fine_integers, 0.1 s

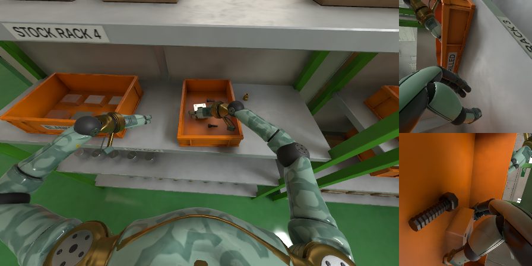R 553 28 416, 70 17 -69, -22 98 2, 70, tips 12 -1 105, 18 85 104, 3 79 106. L 455 267 447, 57 27 -78, -43 90 0, 32, tips 13 -17 104, 18 -61 105, 3 -61 105. Camera 128 8 869, 57 3 -82, 6 -100 0
55268,2837,41582,-2485,23224,1327,7014,1236,-66,10451,1800,8476,10409,319,7940,10563,45477,26711,44692,-5499,24065,1929,3154,1293,-1719,10421,1752,-6145,10539,350,-6120,10480

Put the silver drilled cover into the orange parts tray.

55305,2781,42925,-2516,23233,1255,7225,1234,-383,10450,1904,8245,10570,320,8194,10556,45578,26684,44654,-5501,24076,1931,3189,1306,-1694,10423,1748,-6167,10542,351,-6140,10486
